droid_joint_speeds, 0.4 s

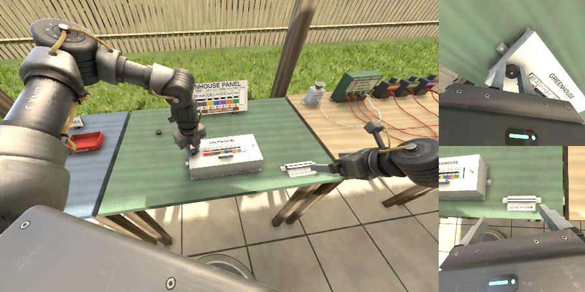R joints 105 57 -106 132 -50 -19 -58, 509 -233 1036, 49 37 -79, 61 -79 0, 110. L joints 106 31 -120 110 -65 5 42, 495 239 942, 0 0 -100, 82 -57 0, 26. Torso joints 761. Base. Head 16 49. Camera 125 22 1454, 63 18 -75, 28 -96 0

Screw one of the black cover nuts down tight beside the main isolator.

[-0.01, 0.00, 0.00, 0.00, 0.00, -0.01, 0.00, 0.00, 0.06, -0.04, -0.12, 0.00, 0.11, 0.03, -2.07, 0.84, 0.002, 0.000, 0.000, 0.000, 0.00, 0.00]
